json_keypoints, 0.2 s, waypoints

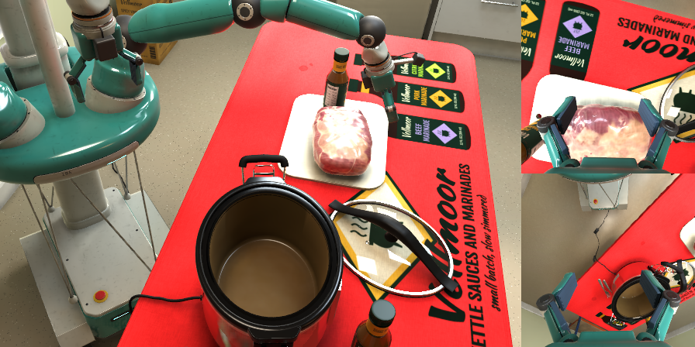R 438 34 406, 0 0 -100, 0 100 0, 96. L 526 712 163, 22 32 -92, 83 -55 0, 94. Camera 1233 -159 970, -59 40 -70, 53 85 3
{"right": {"points": [437.6, 33.5, 526.2, 437.5, -24.4, 406.1, 437.6, 91.5, 406.2]}, "left": {"points": [499.9, 672.8, 273.2, 573.8, 680.0, 163.0, 478.6, 743.4, 162.7]}}

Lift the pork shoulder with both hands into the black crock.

{"right": {"points": [436.8, 33.6, 510.9, 436.7, -24.4, 390.9, 436.8, 91.6, 390.9]}, "left": {"points": [499.0, 672.8, 257.9, 572.9, 680.1, 147.6, 477.7, 743.4, 147.3]}}
